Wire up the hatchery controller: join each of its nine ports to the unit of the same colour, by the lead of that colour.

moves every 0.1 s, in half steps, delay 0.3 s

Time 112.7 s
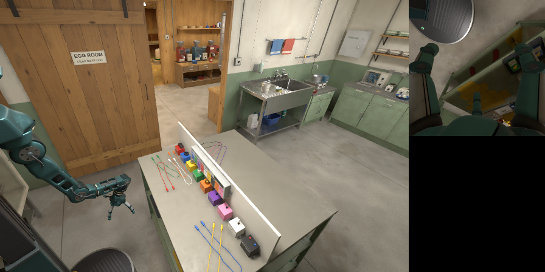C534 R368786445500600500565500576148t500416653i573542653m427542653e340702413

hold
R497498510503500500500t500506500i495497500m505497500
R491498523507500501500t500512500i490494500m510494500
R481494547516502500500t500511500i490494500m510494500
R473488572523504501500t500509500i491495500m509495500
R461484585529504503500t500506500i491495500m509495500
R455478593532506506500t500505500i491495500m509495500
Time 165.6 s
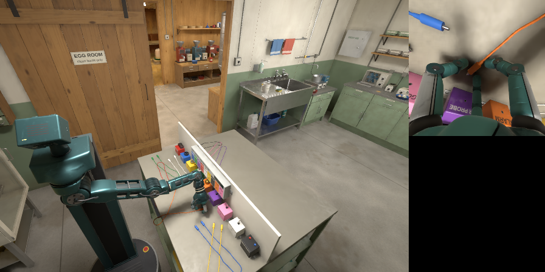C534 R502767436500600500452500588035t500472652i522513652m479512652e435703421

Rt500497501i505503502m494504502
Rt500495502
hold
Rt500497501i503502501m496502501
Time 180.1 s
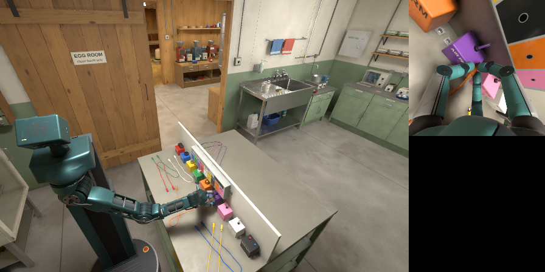C534 R521751443572557540567459438010t500486652i509505650m487507653e428724398

R493512496500500500500t500498500i501501500m499501500
R491516495t500497500i502501500m498501500
R495512496
R497506497
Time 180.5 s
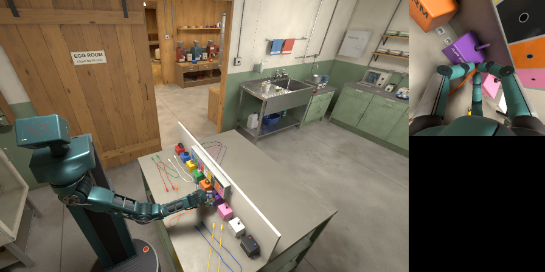C534 R520751443572557540567459438010t500486652i509505650m487508653e427725398

hold
hold
R500502500i496498498
hold
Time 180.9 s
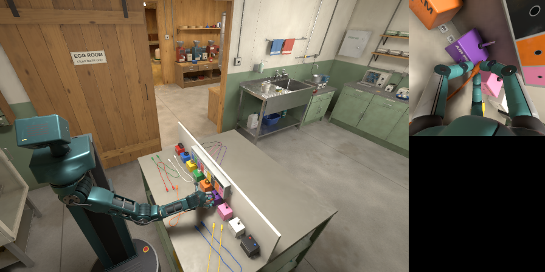C534 R519753442572557540567459438016t500483652i514508651m485509653e426726397

Ri495497497
hold
Ri495497497
Ri495497497
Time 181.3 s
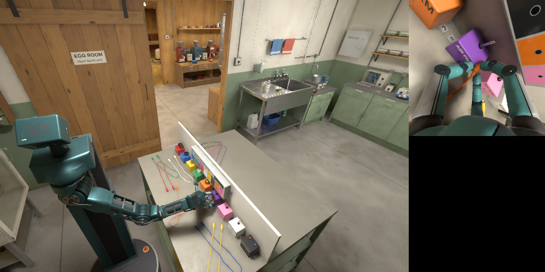C534 R519753442572557540567459438017t500483652i514508651m485509653e426726397

Ri494497498
Rt500504501i503502502m505497500
R500502500i504502502
R500500500t500504501m505497500
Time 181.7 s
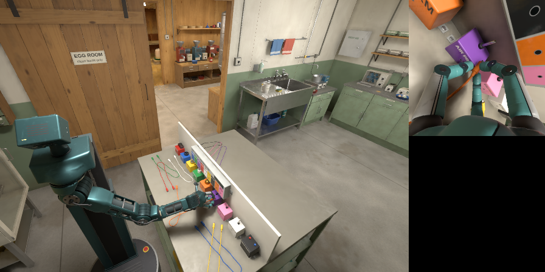C534 R519753442572557540567459438016t500483652i512507650m485509653e426726397

Rt500501500i501501501m501499500
Rt500506497i492496497m508496496
R500496500t500511493i487492493m514492490
R496492499t500510494i489493494m514492491
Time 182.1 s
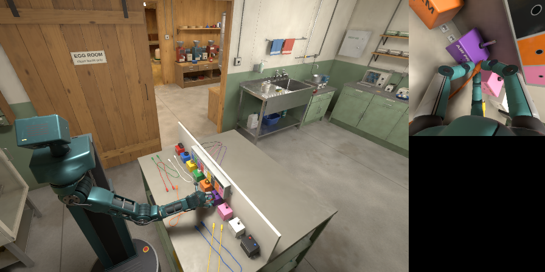C534 R519753442572557540567459438014t500486653i516509652m488507654e426726397

R494490498t500510495i488493494m515492491
R488490492
R479488487
R467488483m513492492
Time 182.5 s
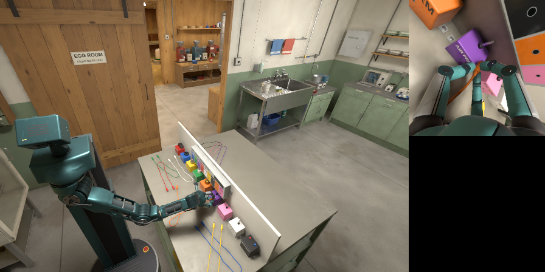C534 R518752442572557540567459438009t500488652i513508651m490506652e425727397

R460494479
R464498480
R481500489
hold
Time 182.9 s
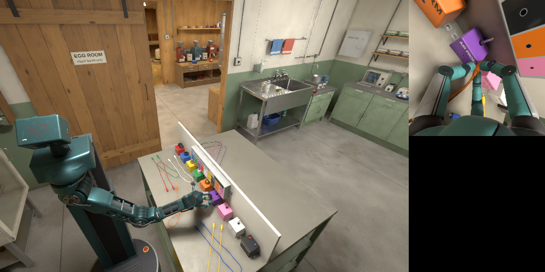C534 R512750439572557540567459438009t500488652i513507651m490506652e421731395

hold
hold
hold
R487484494t500513493i486492491m516490489
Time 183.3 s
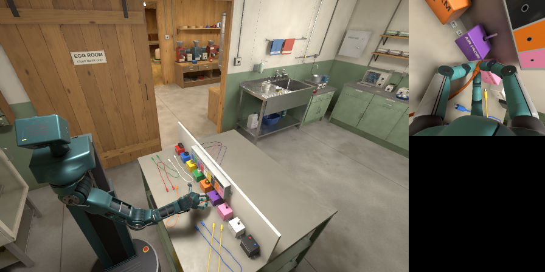C534 R510750437572557540567459438009t500488652i513507651m490506652e419733394

R476468488501500498500t500520488i477487483m525485481
R476452488502500494500t500522486i474485481m527483478
R484438491506500490500m527483478
R500422500511500481500m527483478
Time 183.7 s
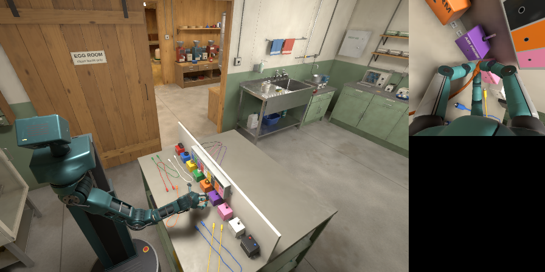C534 R507746436572557540567459438008t500488651i512507651m490506652e418734394

R515418510514500475500m527483478
R524430515514500475500m527483478
R525452516512500476500m527483478
R524490515509500484500m527483478
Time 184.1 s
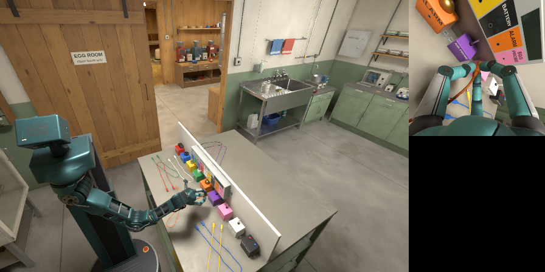C534 R507731436578544544561455435007t500489651i512507651m490506651e418734393

R521520513m527483478
R518530510503500497500m527483478
R515526507i475485481m527483479
R507516504m527483479
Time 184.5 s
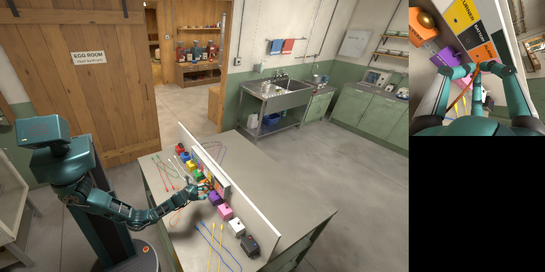C534 R512727439583532546556453432007t500489651i512507651m490506651e418734393

Rm527483479
Rm527483479
Rm527483479
Rm526483479
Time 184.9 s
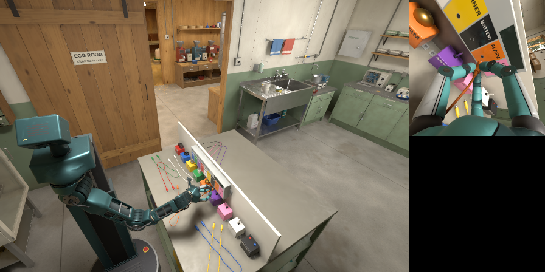C534 R514730440583531546556453432007t500489651i512507651m491505651e418734394

Rm526483479
Rm526483479
Rm526483479
Rm526482479
R503500503499502502500m526482479
R508500506497504503500t499521488m526482479
R511498509497504503500m526482479
R512498510497506503500m526482479
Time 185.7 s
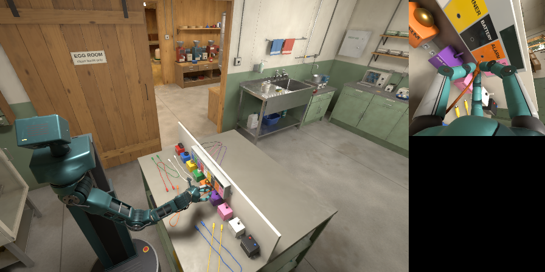C534 R514730440583531546556453432007t500489651i512507651m491505651e418734394

R513498509t499521487m526482478
R513500509500502503500t499521487m526482478
R510500506t499521487m526482478
R509500505t499521487m526482478
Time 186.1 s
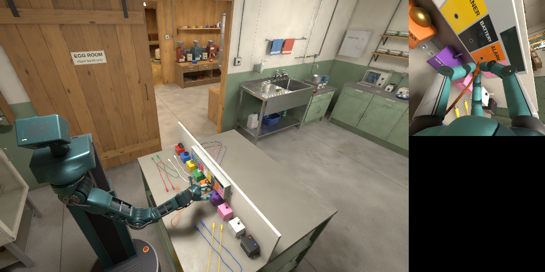C534 R517730442584534542554453431007t500489651i512507651m491505651e420732396

R507498504t499521487m526482478
R507498504t499522486i473485479m528481477
Rt499525483i469483474m531479472
Rt499528481i467481470m534478468
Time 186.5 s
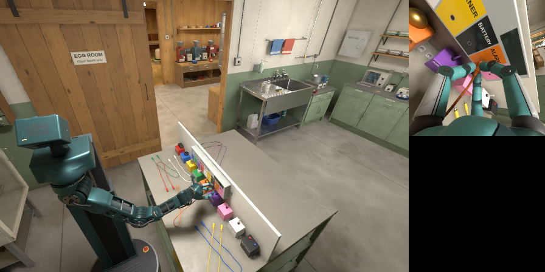C534 R519730443584535542555454430007t500489651i512507651m491505651e421730396

Rt499529480i465480468m535477466
Rt499529480m535477466
Rt499528480m535477466
R509502505t499528480m535477466
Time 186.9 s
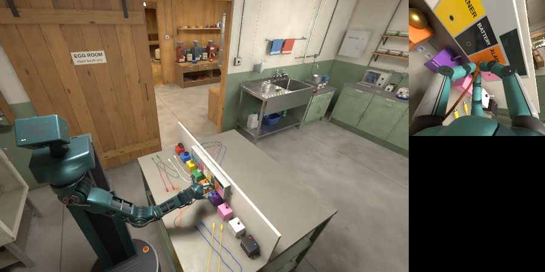C534 R519730443584535542555454430007t500490651i512507651m491505651e422730396

R512502508t499528480m534477466
R510500506t499528480m534477466
Rt499528480m534477466
Rt499528480m534477466
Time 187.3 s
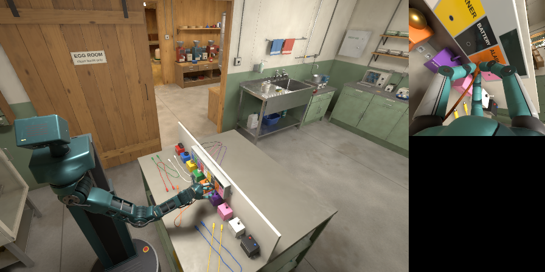C534 R519730444584535542555454430006t500490651i512507651m491505651e422730397

Rt499528480m534477467
Rt499528480m534477467
Rt499528480m534477467
Rt499528481m534477467
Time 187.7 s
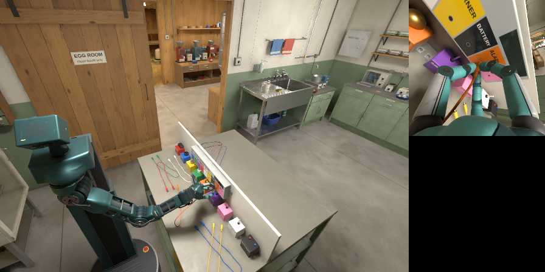C534 R519730444584535542555454430006t500490651i512507651m491505651e422730397

Rt499528481m534477467
R509502505t499528481i465481468m534477467
R512504505501498496500t499528480m534477467
R515504505504498493500t499528480m534477467
R517504504504498493500t499528480m534477467
R520504507502496494500t499528480i465481468m534477466
R523504509502496494500t499528480i465481468m534477466
R522502511502498494500t499528480i465481468m534477466
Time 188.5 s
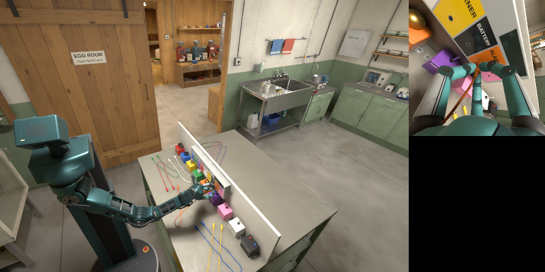C534 R520730444584532544554453430006t500490650i512507650m491505651e422730396

R521502510504498493500
R524502512502498494500
hold
R524502512501500498500
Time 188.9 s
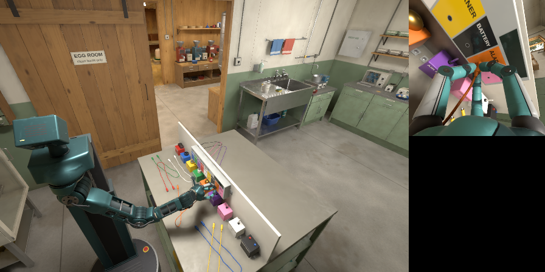C534 R521731444584527547554452431006t500490650i512507650m491505650e422730396

hold
hold
hold
R516500509
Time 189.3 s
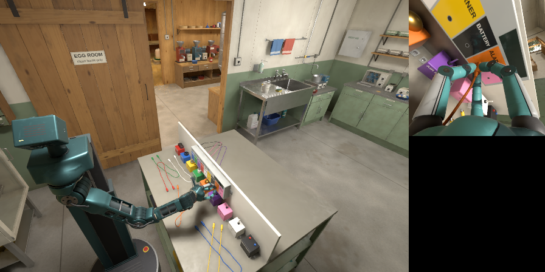C534 R521731444584526548554452430006t500490650i512507650m491505650e422730395

R509500505
R506500502
R502500501t500522486i473484479m529483477
Rt500508496i490494494m511494494
Rt500499500i500500499m500500501
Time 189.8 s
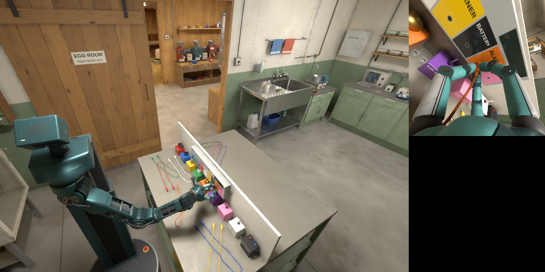C534 R521731444584526547554452430006t500490650i512507650m491505650e421731395

Rt500499500i501500500m499500500
Rt500499499i501500499m499500499
Rt500498500i501501500m499501499
Rt500497500i502501500m498501499
Ri502501500
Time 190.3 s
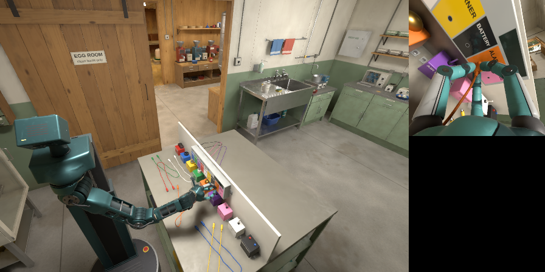C534 R521731444584526547554452430011t500488651i514508651m489506652e421731395

Rt500499500
Rt500498501i501501501m497502501
Rt500497501m496502501
Rt500496501m496502501
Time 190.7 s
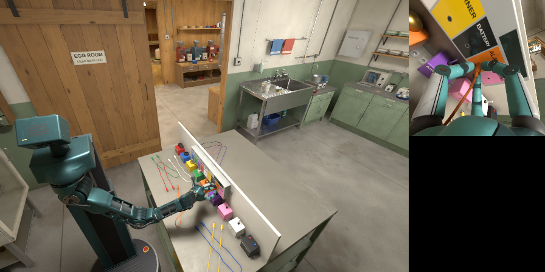C534 R521731444584526547554452430015t500485651i516509650m487507650e421731395

Rt500497501i501500501m497501501
hold
hold
R495496496t500493500i506503500m494503500
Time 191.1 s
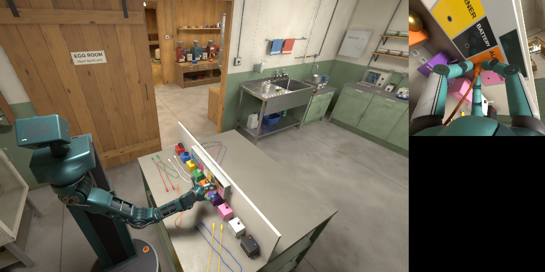C534 R521731444584526547554452430023t500481652i517510652m483510652e421731395

R490490494
R482480490
R476468488
R474458488498498496500
R472450492497496495500
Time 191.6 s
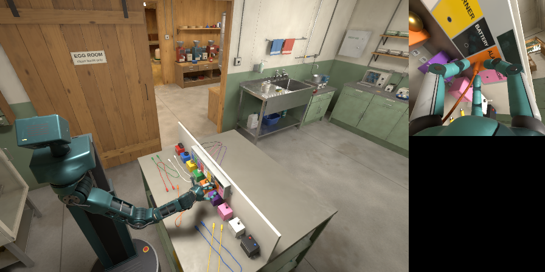C534 R519729443584526547554452430034t500474652i522513652m478513652e420732395

R473454504492494488500
R477460515487492481500
R479468524484488476500
R481472528482486472500
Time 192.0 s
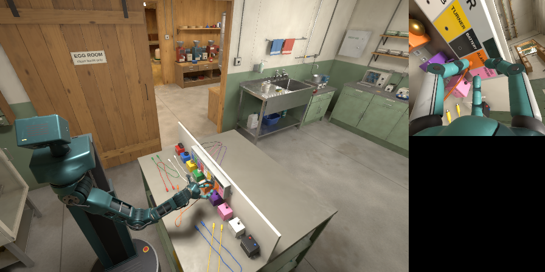C534 R513719442584523549553448433036t500474652i523513652m477513652e419733394

R481474531482486472500
R481474531482486472500
R480474530482486469500
R480476530482486469500
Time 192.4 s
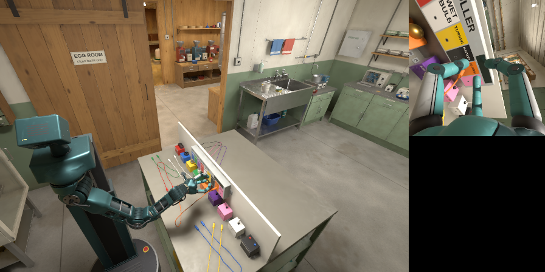C534 R509712447583513554546430445036t500474652i523513652m477513652e418733397

R481476531481486470500
R481476531481486470500
R481474531481486470500
R481474531482486472500
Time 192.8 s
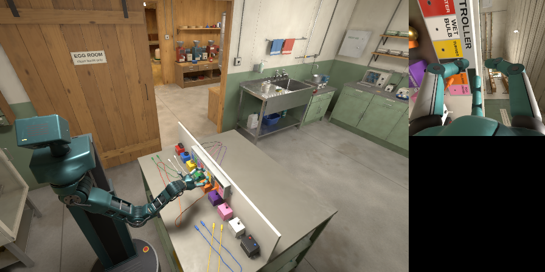C534 R505708453579504561536416458036t500474652i523513652m477513652e417734399

R481474531482486472500
R483474530481486470500
R483472530481486470500
R481474531481486470500
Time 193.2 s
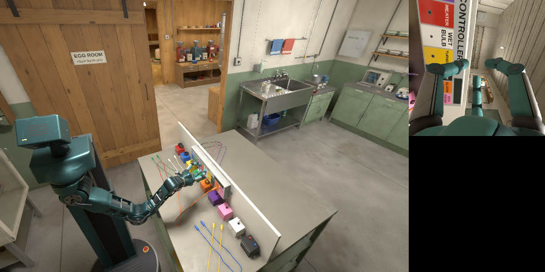C534 R500701461572495570518405475036t500474652i523513652m477513652e417733402

R481474531482486469500
R481474531482486469500
R483472530482486472500
R481474531482486472500
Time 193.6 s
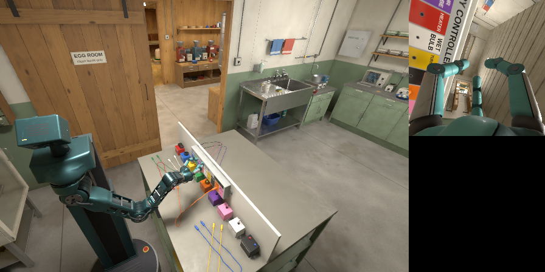C534 R496696468562490578497401490036t500474652i523513652m477513652e417732406

R481474531481486470500
R483474530481486470500
R483472530481486470500
R481472531482486472500
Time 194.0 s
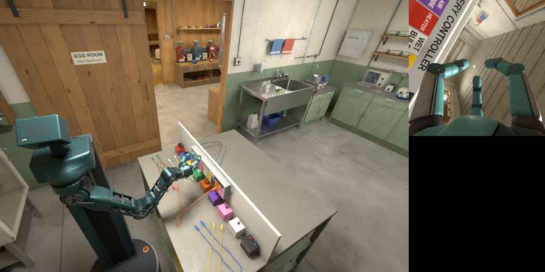C534 R492690475551489585476403502036t500474652i523513652m477513652e419730409

R481474531482486472500
R481474531481486470500
R481472531481486470500
R481472531481486470500
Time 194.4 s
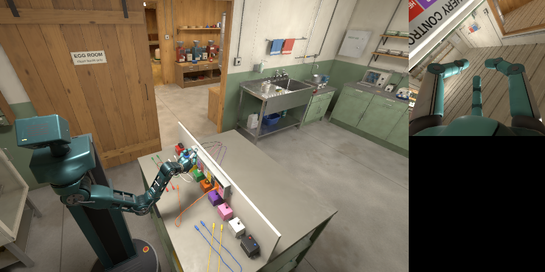C534 R488684481540491591455411511036t500474652i523513652m477513652e421726413

R483474530482486472500
R484474528484488473500
R486480522487490478500
R491486513492494485500
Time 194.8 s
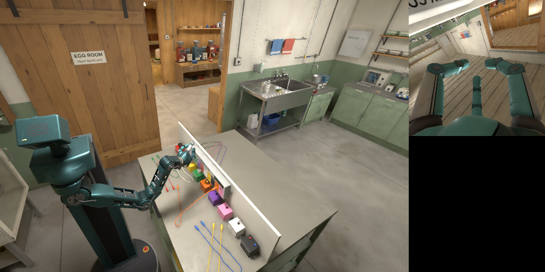C534 R484679488529497596435426517036t500474652i523513652m477513652e423722418

R495494506495496493500
hold
hold
hold
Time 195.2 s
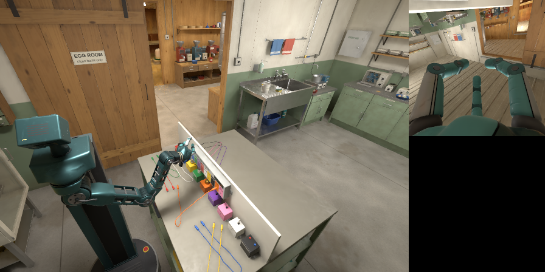C534 R481676492523501597426435518036t500474652i523513652m477513652e424719420

R496510499493496496500
R491524498484490494500
R488536495475486492500
R485542493472482489500
R485544493468482488500
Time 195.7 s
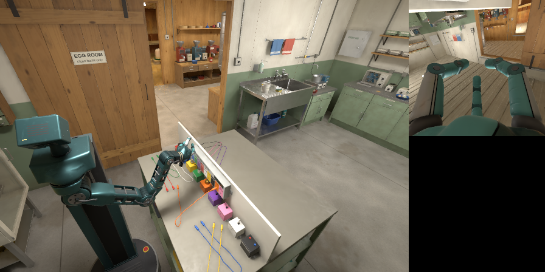C534 R481677491521504598425437519036t500474652i523513652m477513652e424719420

R484546494468482488500
R483546496468482488500
R483548496468482488500
R484546494468482488500
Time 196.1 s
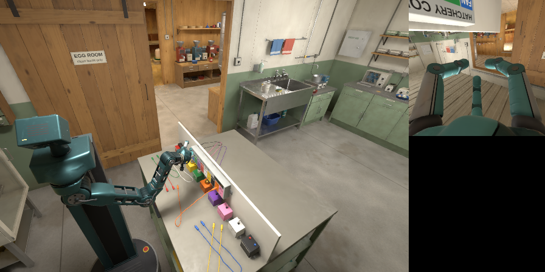C534 R477687490510524597418447521036t500474652i523513652m477513652e425719420

R484544494469480490500
R483544496469480490500
R483546496468482488500
R483546496468484488500
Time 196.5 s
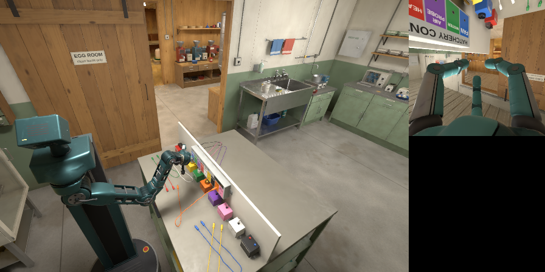C534 R474698489500545589411460521036t500474652i523513652m477513652e424718421

R483546496468482488500
R483546496467482490500
R483546496469482490500
R483546496469482490500
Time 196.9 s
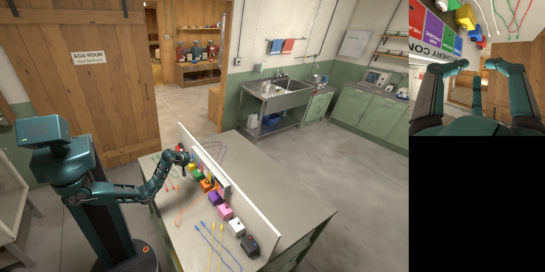C534 R470708487494564576405472516036t500474652i523513652m477513652e423718424

R481546497468482488500
R481546497468482488500
R481548497468482488500
R483548496468482488500
